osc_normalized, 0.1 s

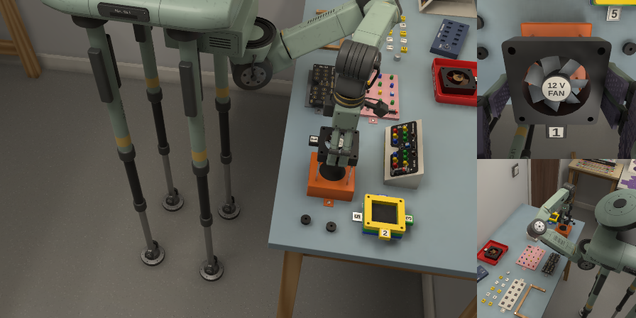R 489 -267 140, 0 0 -100, 5 -100 0, 89. Base. Camera 443 -1081 1025, -15 63 -77, 98 22 0

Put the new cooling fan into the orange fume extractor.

[0.000, 0.000, -0.013, 0.000, 0.000, 0.000, -0.35, 0.000, 0.000, 0.000]
